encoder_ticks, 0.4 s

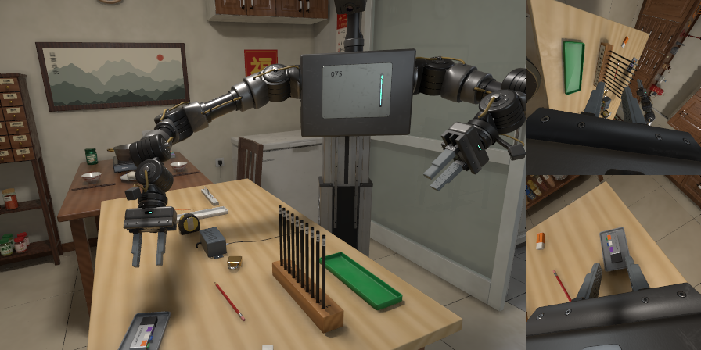R joints 46 63 -54 81 -41 -14 -101, 632 -518 935, 64 10 -77, 16 -99 0, 41. L joints 66 44 -59 116 -60 -6 1, 533 113 1094, 28 -71 -65, 36 -54 76, 30. Torso joints 824. Base. Camera 1270 -166 1309, -96 -12 -26, -12 99 -4
2574,2767,1431,2964,1584,1893,901,41,2794,2553,1382,3368,1369,1976,2055,30,824,0,0,2048

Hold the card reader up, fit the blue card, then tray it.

done
